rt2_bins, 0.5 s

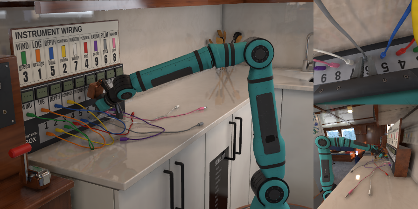R 798 272 61, 76 -5 -64, 7 100 0, 12. Camera -210 1647 541, 44 -86 -25, -89 -45 -2

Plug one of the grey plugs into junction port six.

0 132 128 128 128 128 128 255
